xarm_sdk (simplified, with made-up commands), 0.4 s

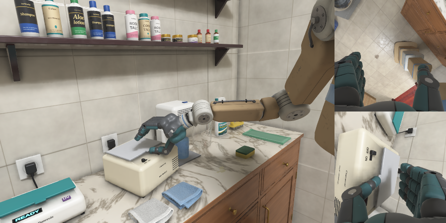R 545 -509 1025, 85 -18 -50, 49 -12 87, 55, tips 0 -42 180, 43 39 184, 14 39 184, -14 39 184, -43 39 184. L 281 339 1287, 0 0 -100, 0 -100 0, 156, tips 0 97 180, 43 -93 183, 14 -93 183, -14 -93 183, -43 -93 183. Camera 378 278 1339, 10 -97 -23, -99 -9 -5
right.set_servo_cartesian([545.5, -509.0, 1024.9, 120.0, -0.9, 77.4])
right.set_gripper_position(297)
right.move_thumb(0.0, -41.7, 179.8)
right.move_index(42.7, 38.8, 183.6)
right.move_middle(14.2, 38.8, 183.6)
right.move_ring(-14.2, 38.8, 183.6)
right.move_little(-42.7, 38.8, 183.6)
left.set_servo_cartesian([281.1, 339.1, 1286.6, -179.9, 0.1, 0.0])
left.set_gripper_position(850)
left.move_thumb(0.0, 96.6, 180.2)
left.move_index(42.7, -93.3, 183.4)
left.move_middle(14.2, -93.3, 183.4)
left.move_ring(-14.2, -93.3, 183.4)
left.move_little(-42.7, -93.3, 183.4)

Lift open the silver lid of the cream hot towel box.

right.set_servo_cartesian([543.0, -509.2, 1033.4, 112.1, -0.5, 77.4])
right.set_gripper_position(303)
right.move_thumb(0.0, -42.1, 180.3)
right.move_index(42.7, 39.3, 183.6)
right.move_middle(14.2, 39.3, 183.6)
right.move_ring(-14.2, 39.3, 183.6)
right.move_little(-42.7, 39.3, 183.6)
left.set_servo_cartesian([282.2, 337.9, 1286.7, -179.8, 0.1, 0.0])
